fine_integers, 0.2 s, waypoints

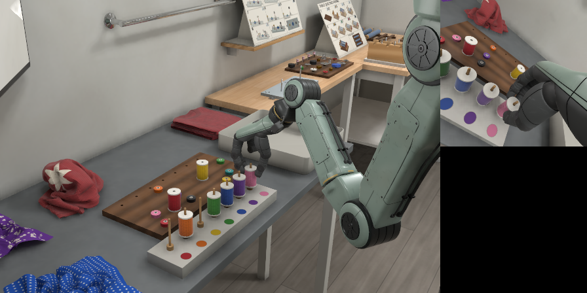R 582 44 92, 0 0 -100, 89 46 0, 25, tips 20 33 149, 31 77 150, 8 78 150, -14 52 67. Base. Camera -435 684 701, 80 -43 -41, -47 -88 1
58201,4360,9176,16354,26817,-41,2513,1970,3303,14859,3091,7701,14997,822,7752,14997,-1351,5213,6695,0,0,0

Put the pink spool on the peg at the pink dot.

58192,4363,8806,16281,26825,-20,1063,1968,3597,14759,3090,7495,14895,822,7544,14893,-1350,5221,6697,58,-1,-5
